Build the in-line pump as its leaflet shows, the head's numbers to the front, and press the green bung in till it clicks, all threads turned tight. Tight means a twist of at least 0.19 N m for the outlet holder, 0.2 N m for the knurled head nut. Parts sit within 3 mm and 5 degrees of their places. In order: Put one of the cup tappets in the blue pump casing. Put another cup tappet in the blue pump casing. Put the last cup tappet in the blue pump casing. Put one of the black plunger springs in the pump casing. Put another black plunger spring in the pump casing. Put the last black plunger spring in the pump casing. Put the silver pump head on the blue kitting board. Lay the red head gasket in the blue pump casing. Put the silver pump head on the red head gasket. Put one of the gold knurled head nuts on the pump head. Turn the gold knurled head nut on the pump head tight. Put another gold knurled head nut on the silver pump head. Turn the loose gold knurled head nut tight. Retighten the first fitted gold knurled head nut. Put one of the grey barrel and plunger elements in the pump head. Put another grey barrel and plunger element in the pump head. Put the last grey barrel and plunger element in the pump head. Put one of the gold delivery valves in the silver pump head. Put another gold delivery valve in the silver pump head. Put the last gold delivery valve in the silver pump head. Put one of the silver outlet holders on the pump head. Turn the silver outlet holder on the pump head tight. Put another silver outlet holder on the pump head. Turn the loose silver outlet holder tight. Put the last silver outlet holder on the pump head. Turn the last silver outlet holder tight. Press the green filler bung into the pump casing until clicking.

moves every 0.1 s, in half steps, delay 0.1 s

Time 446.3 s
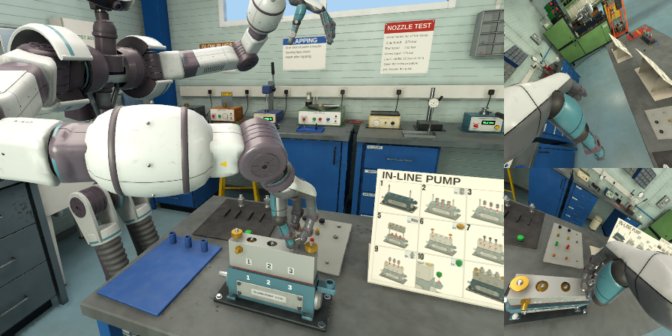C519 R518588398500600500573500568012t512541651i535571653m507576654e391524361 L553478548500600501401499511119t521514652i530370654m506370654e491486640

Rt516525492i497492497m500487494
Rt506509498i499497499m500495498
Rt500499500i500501500m500501500
R508498497499504502500
hold
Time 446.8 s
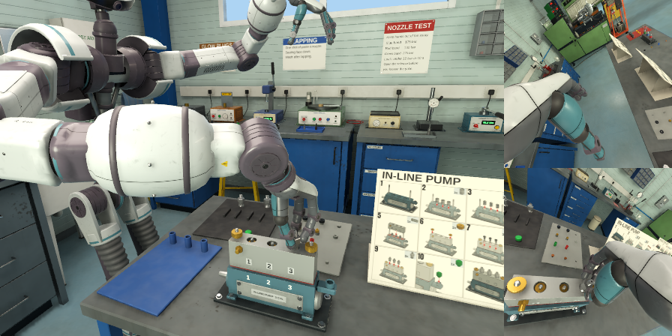C519 R520588398500600500574500567017t512537652i536574653m507576654e391524361 L553478548499600501401499511119t521514652i530370654m506370654e491486640

Rt500501499i500500499m500502500
Rt500499499i500502499m500504500
Rt503495500i500508500m500507500
Rt507492501i500512501m501507500
Rt507494502i498508502m501505501
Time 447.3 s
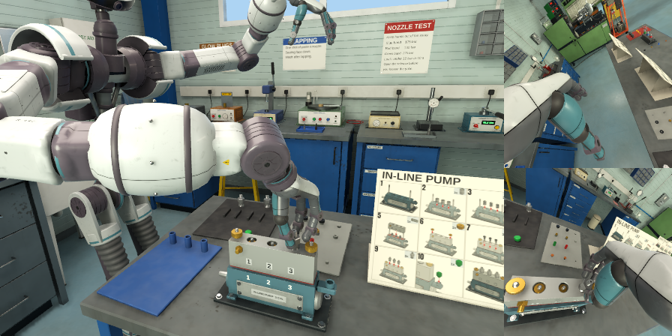C519 R520588397500600500575500567030t515533652i536582653m508583654e392524361 L553478548499600501401499511119t521514652i530370654m506370654e491486640

Rt505498501
hold
Rt502501500m501500500
R498498499
hold
hold
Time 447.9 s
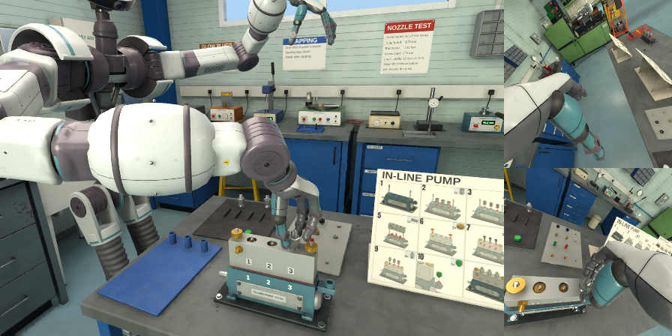C519 R519588397500600500575500567034t521531653i534585654m509585655e391524361 L553479548499600501401499511119t521514652i530370654m506370654e491486640

hold
R500478500t500496500i500504500m500504500
R499458502t500494500i500507500m500507500
R498456508
R495470520500498500500i500503500
R490484546500494500500
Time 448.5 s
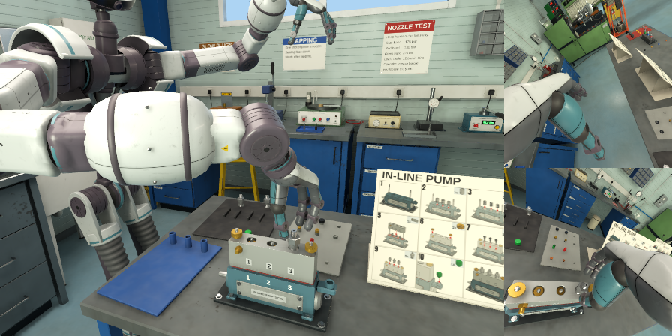C519 R519581398500600500575500567045t521526653i534591654m509591655e391522360 L553478548499600501401499511119t521514652i530370654m506370654e491486640

R484496572500488500500
R478510592500482500500e507504504
R476514600500480500500e512504504
R475516604500480500500e516508508
R474520605502480501500e520516510
